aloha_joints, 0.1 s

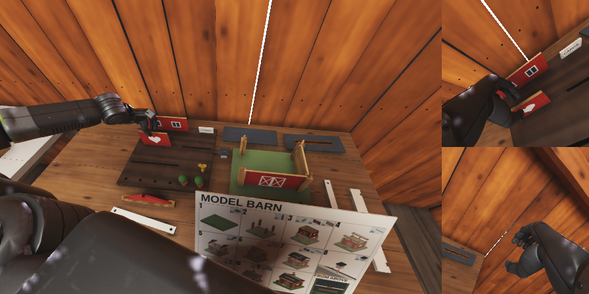R joints 78 93 -38 122 -94 61 -155, 408 -369 1291, 50 9 -86, 85 15 50, 40, tips 15 20 124, 21 74 125, 4 74 125, -12 75 122, -27 77 109. L joints 101 90 -121 110 51 -44 55, 407 483 915, 0 0 -100, -96 -28 0, 23, tips 15 -28 124, 24 -66 125, 6 -66 125, -10 -40 66, -22 -39 60. Torso joints 340. Base. Head 22 51. Camera 65 29 1426, 57 24 -79, 38 -93 0
[1.760, 1.572, -2.110, 1.915, 0.896, -0.774, 0.960, 0.24, 0.015, -0.028, 0.124, 0.024, -0.066, 0.125, 0.006, -0.066, 0.125, -0.010, -0.040, 0.066, -0.022, -0.039, 0.060, 1.363, 1.620, -0.657, 2.123, -1.633, 1.060, -2.701, 0.41, 0.015, 0.020, 0.124, 0.021, 0.074, 0.125, 0.004, 0.074, 0.125, -0.012, 0.075, 0.122, -0.027, 0.077, 0.109, 0.340, 0.000, 0.000, 0.000, 0.388, 0.895]

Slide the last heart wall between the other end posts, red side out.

[1.725, 1.556, -2.130, 1.896, 0.856, -0.723, 1.009, 0.25, 0.015, -0.028, 0.124, 0.024, -0.067, 0.126, 0.006, -0.067, 0.125, -0.010, -0.040, 0.067, -0.022, -0.039, 0.060, 1.363, 1.621, -0.657, 2.123, -1.632, 1.060, -2.701, 0.41, 0.015, 0.020, 0.124, 0.021, 0.073, 0.125, 0.004, 0.075, 0.125, -0.012, 0.075, 0.122, -0.027, 0.077, 0.109, 0.340, 0.000, 0.000, 0.000, 0.387, 0.893]
